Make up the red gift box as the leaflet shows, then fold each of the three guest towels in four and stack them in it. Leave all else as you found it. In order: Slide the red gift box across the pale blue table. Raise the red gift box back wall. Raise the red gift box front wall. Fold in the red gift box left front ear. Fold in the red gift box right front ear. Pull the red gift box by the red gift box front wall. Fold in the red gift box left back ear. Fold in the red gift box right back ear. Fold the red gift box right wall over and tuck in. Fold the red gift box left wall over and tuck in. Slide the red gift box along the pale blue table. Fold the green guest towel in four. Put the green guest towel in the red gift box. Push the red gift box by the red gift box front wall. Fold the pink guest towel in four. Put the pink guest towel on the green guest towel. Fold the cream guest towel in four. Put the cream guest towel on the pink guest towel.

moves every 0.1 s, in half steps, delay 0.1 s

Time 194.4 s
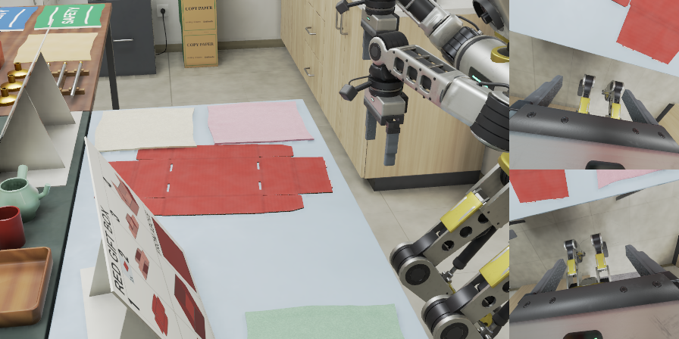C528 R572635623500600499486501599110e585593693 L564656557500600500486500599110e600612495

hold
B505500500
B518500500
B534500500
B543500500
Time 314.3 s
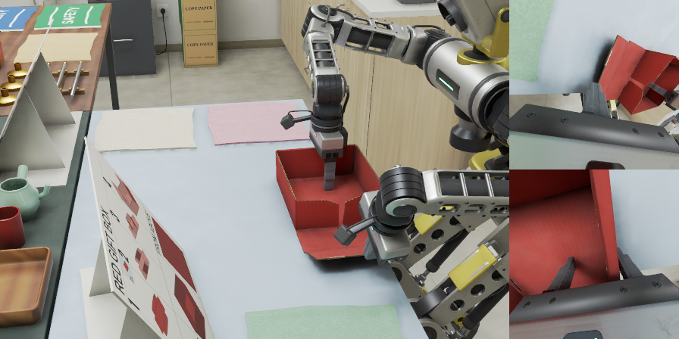C528 R539684576500600499485501599069e542616647 L549673489493587549481450585000e625629468

Le502506499
Le497516497
hold
Le499510498
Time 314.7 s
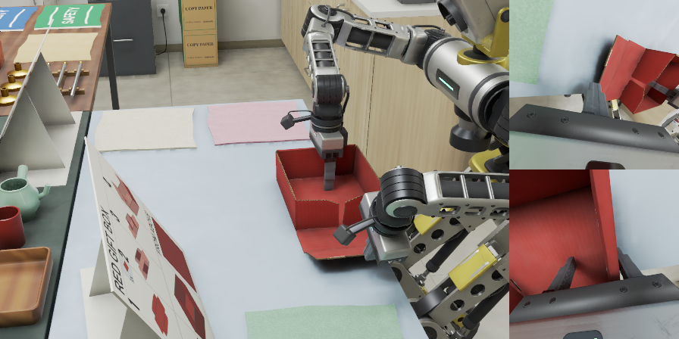C528 R539684576500600499485501599069e542616647 L549673489493587549481450585000e625631468

hold
Re500504490 Le499514498
L499508496500506503500
Re500502490 L502518493499512506500e500516500
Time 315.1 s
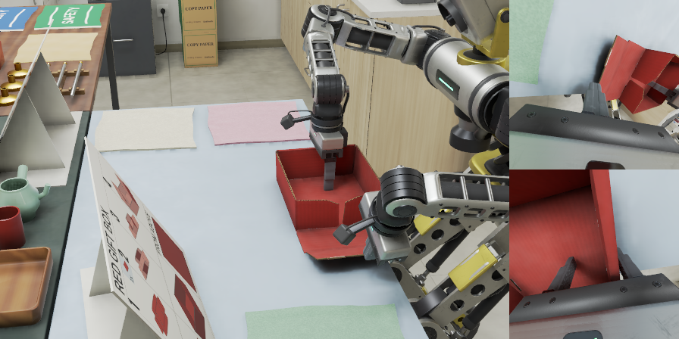C528 R539684576500600499485502599069e542616647 L549674489493587549483450585000e624633468

Re500504490 L499528496499512506500e500524500
L499546506e501528502
Re499510493 L496544517e501526502
L493524526e498514501
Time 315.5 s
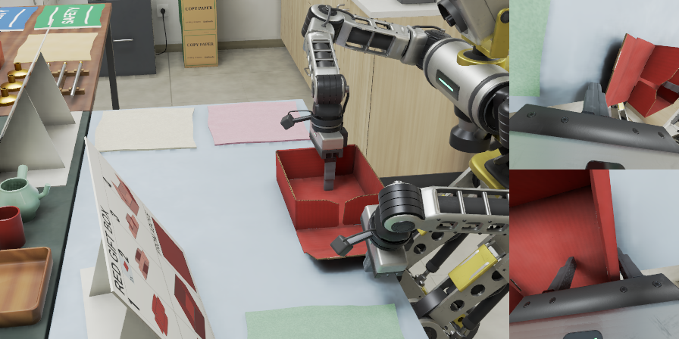C528 R539684576500600498485502599069e542616647 L549682491494587549489450586000e624639468

L496508524e498506501
L497502513
hold
hold
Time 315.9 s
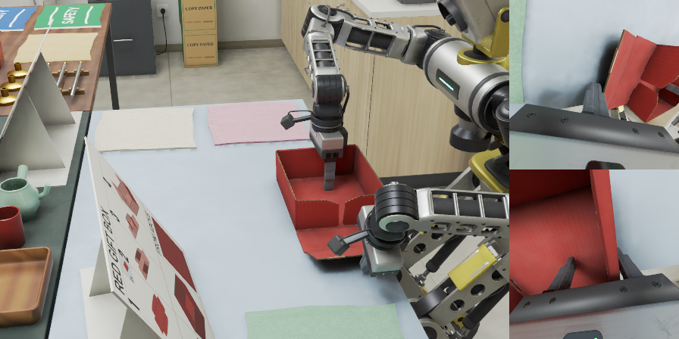C528 R539684576500600499485501599069e542616647 L549682493494587549489450586000e624640468

hold
L498488501
L498472507
L497460515
L496454524
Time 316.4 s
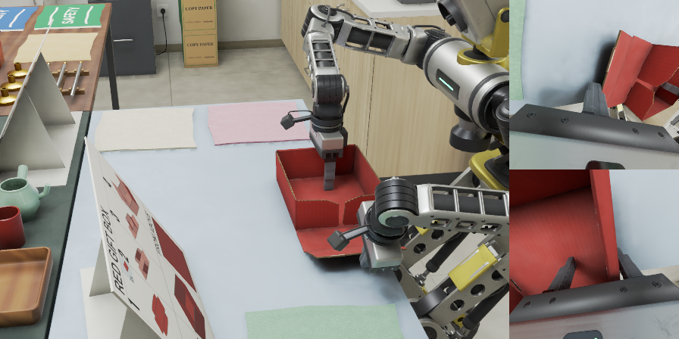C528 R539684576500600499485501599069e542616647 L549678494493587549488450586000e623639468

L494450531
L494448536
L493452539
L493456542
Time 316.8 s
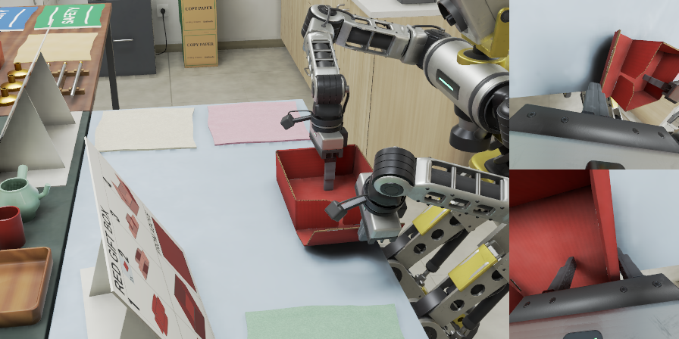C528 R539684576500600499485501599069e542616647 L548667501493587549489450586000e620638469

L493462545501500502500
L493470542
L496482527
L498496510
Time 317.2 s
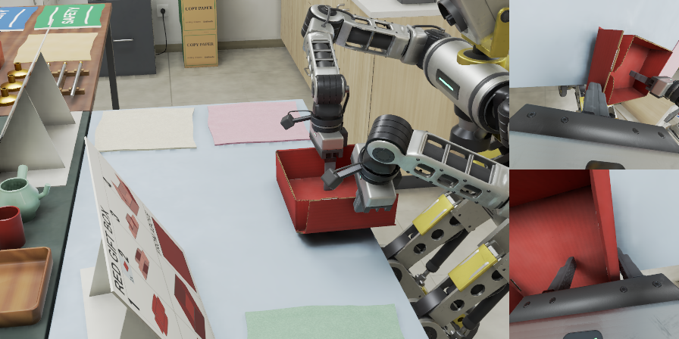C528 R539684576500600499485501599069e542616647 L547659510493587549489450586000e616638470

hold
hold
hold
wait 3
L498498510500500500512
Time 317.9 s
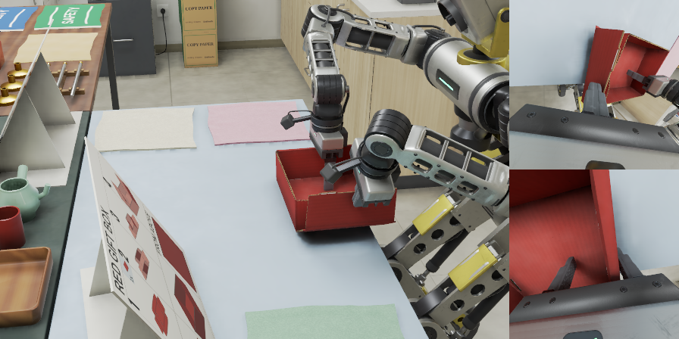C528 R539684576500600499485501599069e542616647 L547659511493587550489450586000e616638470

L495492519500500500534
L495492525
L495498525500500500522
L494504531
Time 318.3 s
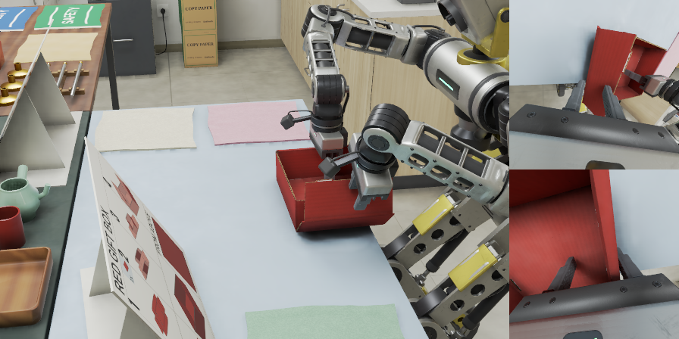C528 R539684576500600499485501599069e542616647 L546658515493587549489450586048e614638470

L492508535502500499514
L492516538
L493520539500500500504
L494520544
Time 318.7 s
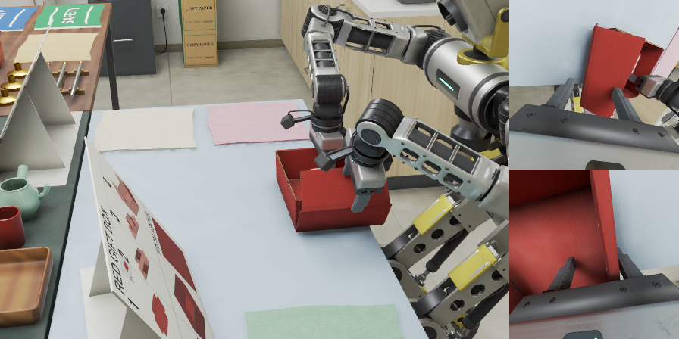C528 R539684576500600499485501599069e542616647 L545660524493587550489450586074e610640471

L493520545e479502507
L493520542e479500507
L494520534
L496524527
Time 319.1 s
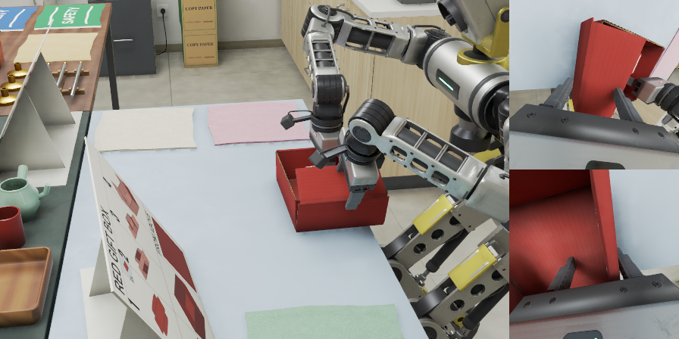C528 R539684576500600498485502599069e542616647 L543664533493587550489450586074e607640472

L495526519500500500497
L498524510
L500520503
L500514500
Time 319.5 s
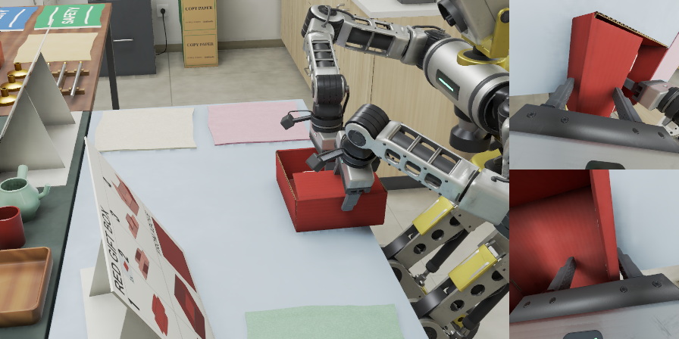C528 R539684576500600498485502599069e542616647 L543668536492586550489450586071e606642472

hold
L499502498
hold
hold
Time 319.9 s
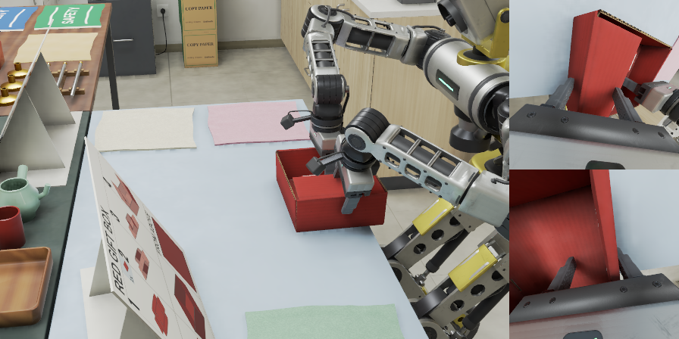C528 R539684576500600498485502599069e542616647 L543669536492586550489450586071e606642472

L498508501496502498500
L498516501493502498496
L498520501490500498500
L499518498487500497493
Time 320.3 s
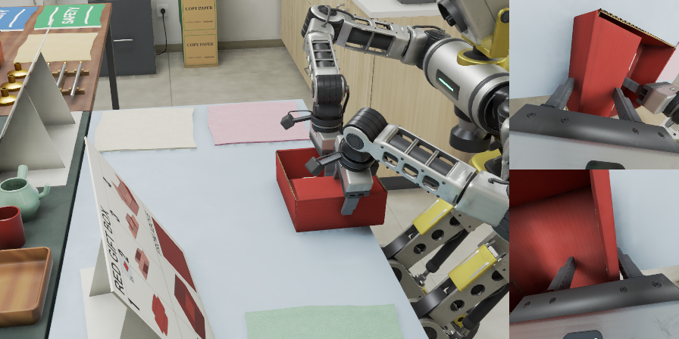C528 R539684576500600499485501599069e542616647 L543671536494589546489454588067e605642473

L497518500486500499500
L498520501486500499495
L499520498485500497500
L500520500486500496495
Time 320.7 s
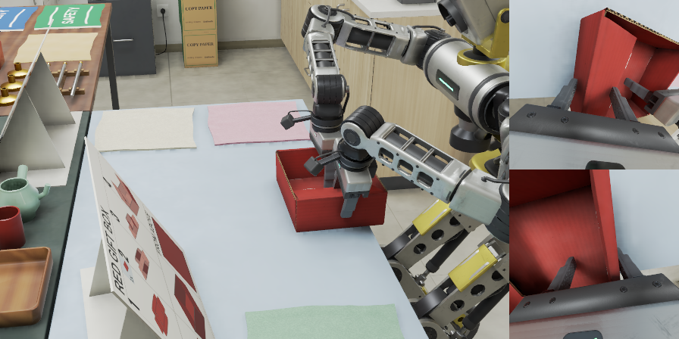C528 R539684576500600499485501599069e542616647 L543674535495593535488465593060e601642474

L499520498485500497500
L500522500486500499493
L500522497486500499500
L500522500487502497494
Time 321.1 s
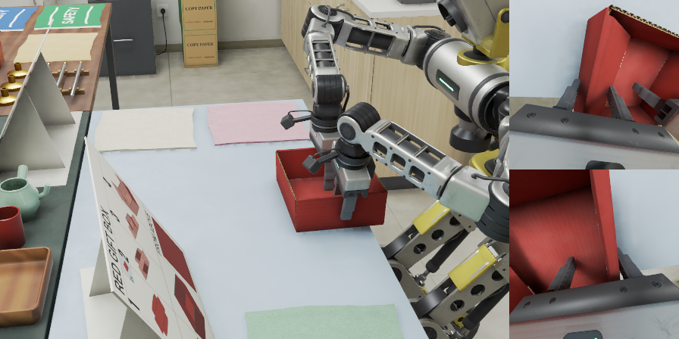C528 R539684576500600499485501599069e542616647 L543677534496597524487476596049e598642476

L499522498487500497500
L499522498489500496494
L500520497490500498500
L500522500493500498497
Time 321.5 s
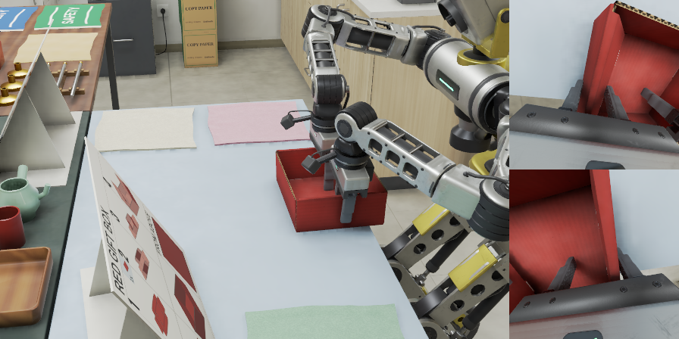C528 R539684576500600499485501599069e542616647 L543679533497599515487485598039e595642477

L499518498496502498500
L499518498496502498492
L499516496492500496500
L499512498490500498494
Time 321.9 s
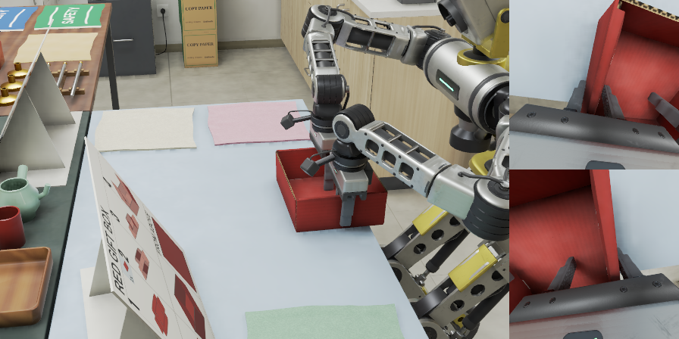C528 R539684576500600499485501599069e542616647 L543682532498600509487491599030e594643478

L499512496493500498500
L501512494496500498490
L499512493496500498500
R501520502 L499512493494500499490
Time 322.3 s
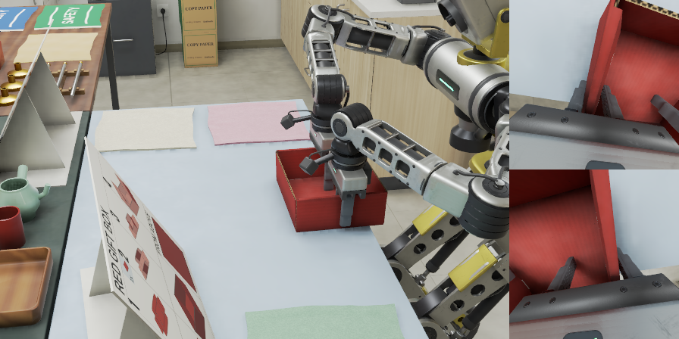C528 R539684576500600498485502599069e542616647 L543682532499600506487494599028e593642478

L501512492493500498490
L501512489493500498490
L501512489490500498500
L501512486487500497500
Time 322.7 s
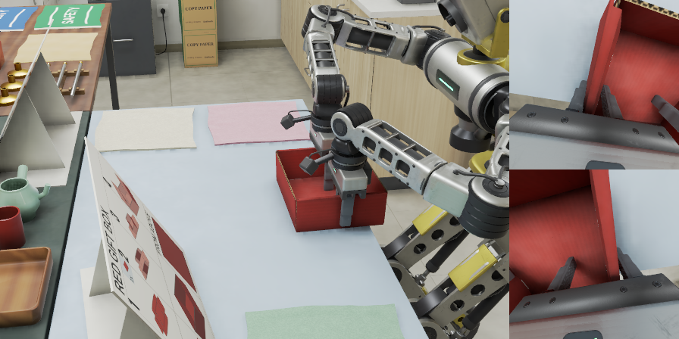C528 R539684576500600498485502599069e542616647 L543682532499600504487495599027e593642479

L501512486487500497500
L501514486487500497500
L501514486487500497500
L501514486485500497500
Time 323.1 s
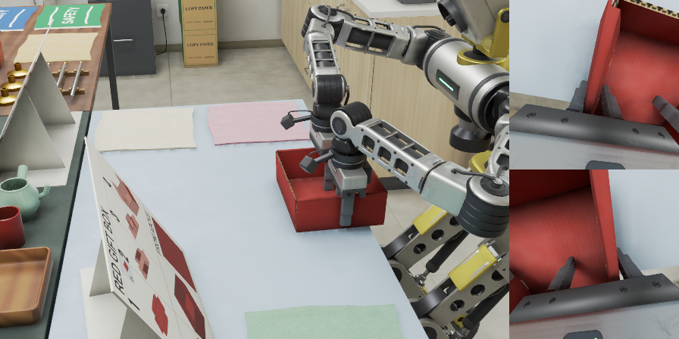C528 R539684576500600498485502599070e542616647 L544682532499600502487498599027e592642479

L500516484485500497500
L500516484485500497500
L502518483
hold
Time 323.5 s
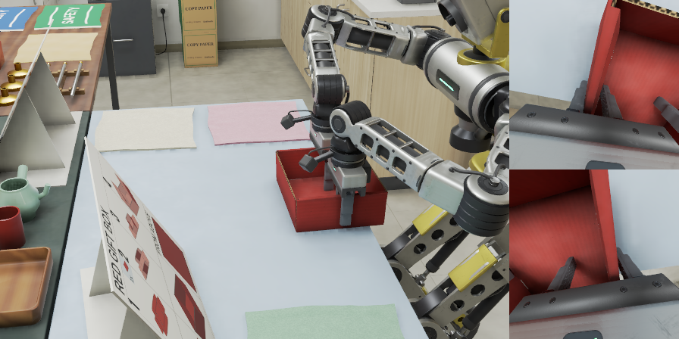C528 R539684576500600498485502599070e542616647 L544682532499600500487500599025e591642479

L501520486
L501520486487500497490
hold
hold
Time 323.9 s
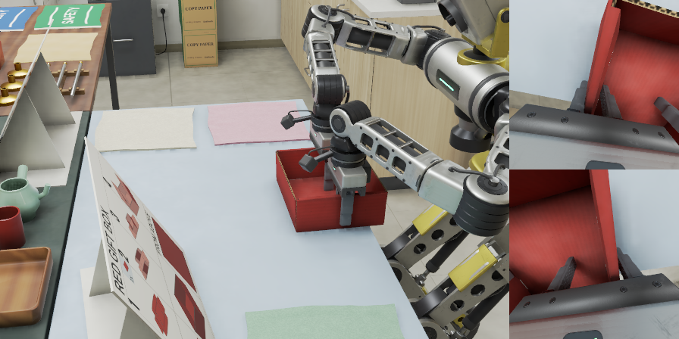C528 R539684576500600498485502599069e542616647 L544682531499600500487500599024e591642479

hold
hold
hold
L500514490494500499510
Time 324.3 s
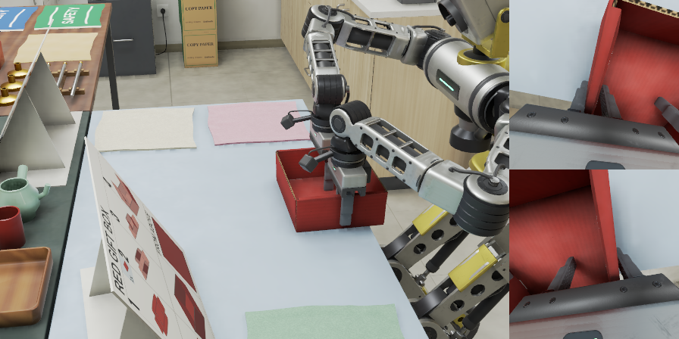C528 R539684576500600498485502599070e542616647 L544682531499600499487500599024e591642479

L501508494500500500500
L498502501504500502500
R501518504 L497500505506500501500
L498504504
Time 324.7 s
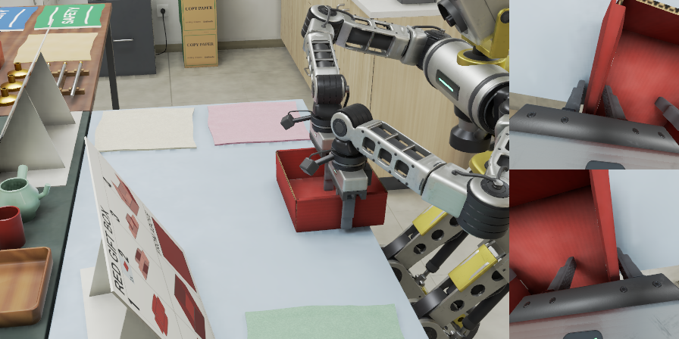C528 R539684576500600498485502599070e542616647 L544682531499600503487496599034e593643479

L498506501502500499500
L498506501
hold
hold
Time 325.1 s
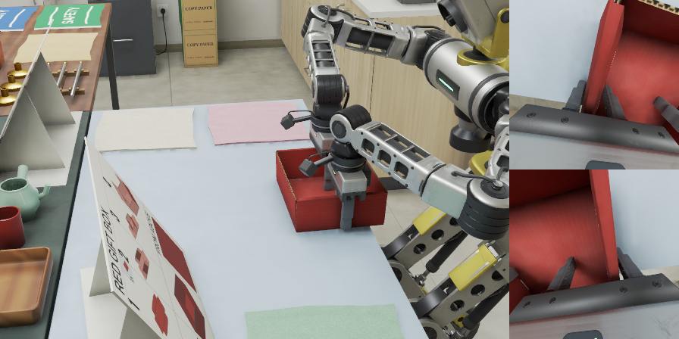C528 R539684576500600498485502599070e542616647 L544683532500600504487496599034e593643479

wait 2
L499502498501500502494
L500502497501500502487
L499502496503500500500
L500502497503500500490
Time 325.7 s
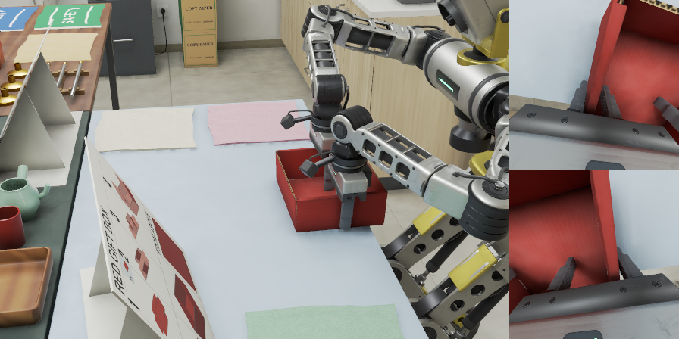C528 R539684576500600498485502599070e542616647 L544683531499600505487495599024e594643478

L500502497503500500490
L500502497500500500490
hold
hold
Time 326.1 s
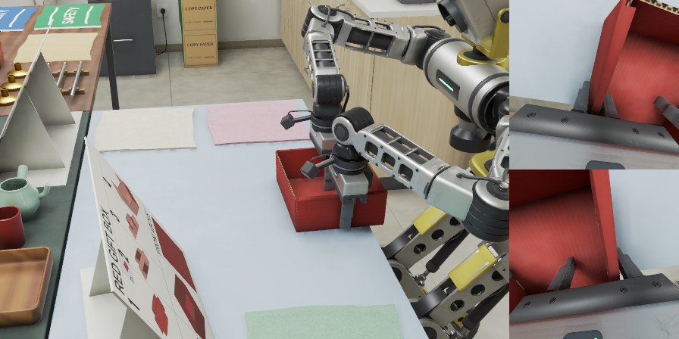C528 R539684576500600498485502599070e542616647 L544683531498600506487493599017e595643478

L498500501499500498491
L500500500499500498491
L498502501500502500493
R501520502 L498502501500502500493
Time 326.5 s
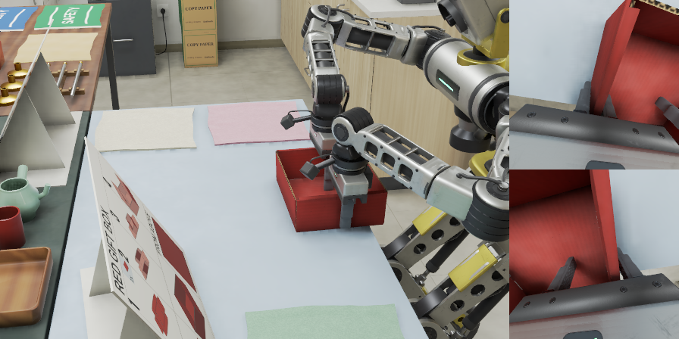C528 R539684576500600498485502599069e542616647 L544683530499600506487494599012e595643478

L498502501500500500494
hold
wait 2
L500500503500500500500
L498500501497500500500
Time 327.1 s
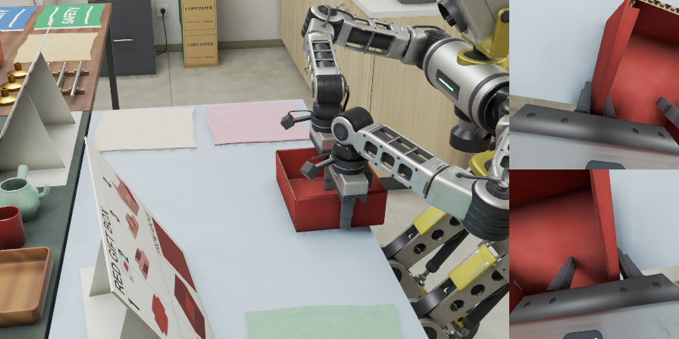C528 R539684576500600498485502599069e542616647 L544683530499600505487495599012e594643478

R503518503 L498502501494502499500
L498502501493502498500
L498502501493500498495
L498502501494500499495
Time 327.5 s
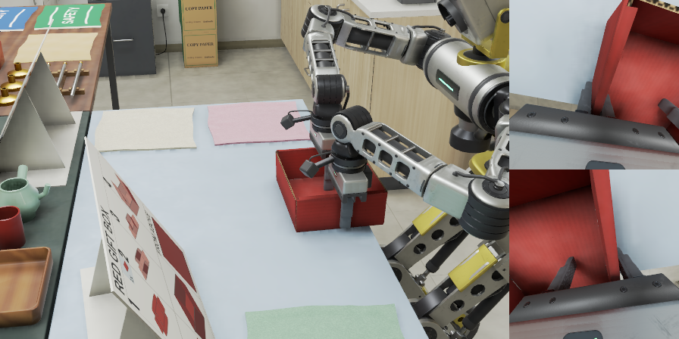C528 R539684576500600498485502599069e542616647 L544683530500600500487500599010e593643479

R501518502 L498504501493500501495
L498504501492502499500
L498506501492502499500
L498508501489500499500
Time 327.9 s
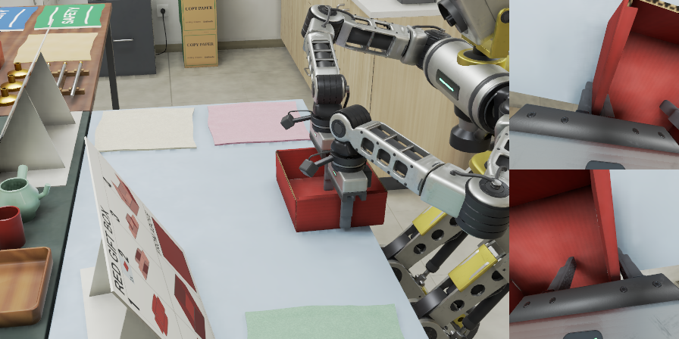C528 R539684576500600499485501599069e542616647 L544683530500600499487501599009e592642479

hold
L498510501
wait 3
L498512501492502499508
L498514501494502499500
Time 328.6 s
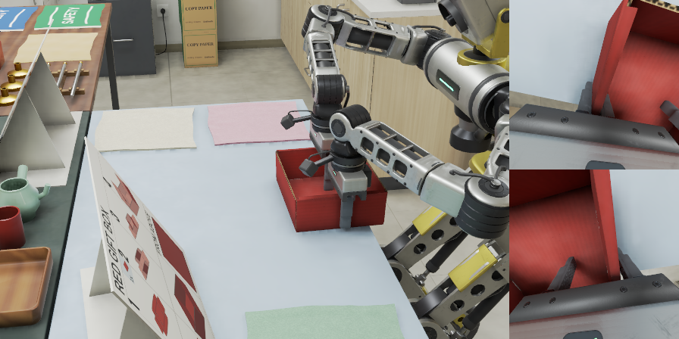C528 R539684576500600499485501599069e542616647 L544683530500600498487502599009e592643479

L500514503497500500500
L498512504500500500508
hold
hold
